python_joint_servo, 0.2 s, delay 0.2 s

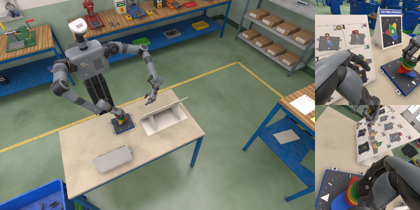R joints 98 39 -138 106 -22 -18 136, 459 1 127, -2 1 -100, 63 78 0, 39, tips 16 18 124, 26 74 125, 6 73 125, -14 43 56. L joints 12 70 -27 100 112 -52 -5, 489 268 172, -36 -57 -74, -90 41 12, 43, tips 17 -6 123, 27 -87 125, 6 -43 75, -13 -40 67. Torso joints 812. Base. Camera 1440 -242 1415, -53 35 -77, 59 81 -4
right.servo_j([1.708, 0.672, -2.416, 1.851, -0.384, -0.307, 2.367])
right.gripper.move(0.039)
right.move_thumb(0.016, 0.018, 0.124)
right.move_index(0.026, 0.074, 0.125)
right.move_middle(0.006, 0.073, 0.125)
right.move_ring(-0.014, 0.043, 0.056)
left.servo_j([0.208, 1.220, -0.467, 1.741, 1.963, -0.911, -0.094])
left.gripper.move(0.043)
left.move_thumb(0.017, -0.006, 0.123)
left.move_index(0.027, -0.087, 0.125)
left.move_middle(0.006, -0.043, 0.075)
left.move_ring(-0.013, -0.040, 0.067)
torso.move(0.812)
base.move(0.000, 0.000, 0.000)

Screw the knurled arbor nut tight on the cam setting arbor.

right.servo_j([1.702, 0.680, -2.409, 1.843, -0.407, -0.283, 2.348])
right.gripper.move(0.040)
right.move_thumb(0.016, 0.016, 0.124)
right.move_index(0.026, 0.075, 0.124)
right.move_middle(0.006, 0.074, 0.125)
right.move_ring(-0.013, 0.043, 0.056)
left.servo_j([0.208, 1.221, -0.468, 1.743, 1.961, -0.909, -0.091])
left.gripper.move(0.042)
left.move_thumb(0.017, -0.005, 0.123)
left.move_index(0.028, -0.087, 0.125)
